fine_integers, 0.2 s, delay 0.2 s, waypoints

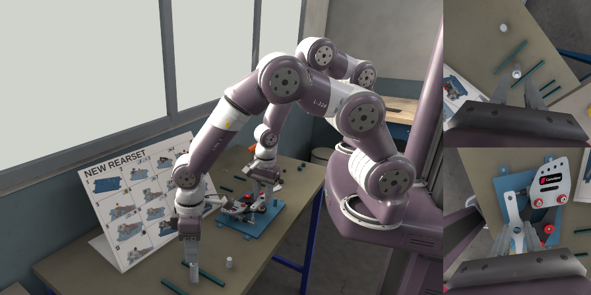R 343 -3 87, 0 0 -100, 96 -27 0, 31. L 457 323 106, 0 1 -100, -33 95 1, 33. Base. Camera 216 825 623, 29 -87 -39, -95 -32 0
34338,-325,8746,-25013,-18950,3,3122,45739,32292,10606,5179,-30951,-98,3257,0,0,0

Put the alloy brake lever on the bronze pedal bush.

34338,-325,7746,-25132,-18896,58,27,45748,32288,10609,5177,-30950,-105,3256,29,-21,-4
